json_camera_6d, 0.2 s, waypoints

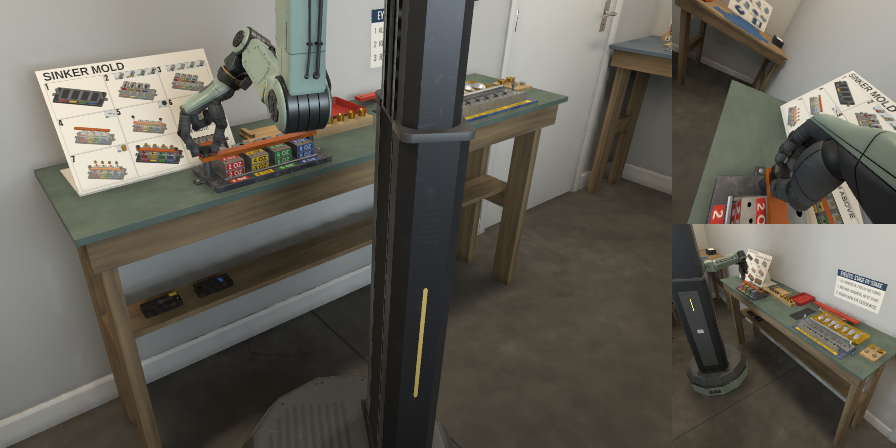R -317 -187 1293, -2 87 48, -99 3 -10, 22, tips 19 36 148, 31 78 150, 8 76 149, -13 51 68. Base. Camera 1420, -1 -87 -49
{"arm": {"position": [-0.317, -0.187, 1.293], "rotation": [0.103, 0.484, -0.869, -0.994, 0.029, -0.102], "gripper": 0.022, "thumb": [0.019, 0.036, 0.148], "index": [0.031, 0.078, 0.150], "middle": [0.008, 0.076, 0.149], "ring": [-0.013, 0.051, 0.068]}, "base": [0.000, 0.000, 0.000]}

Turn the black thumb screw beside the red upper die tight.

{"arm": {"position": [-0.317, -0.187, 1.293], "rotation": [-0.335, 0.463, -0.820, -0.942, -0.183, 0.282], "gripper": 0.008, "thumb": [0.022, 0.062, 0.139], "index": [0.029, 0.063, 0.145], "middle": [0.007, 0.064, 0.144], "ring": [-0.013, 0.051, 0.067]}, "base": [0.000, 0.000, 0.000]}
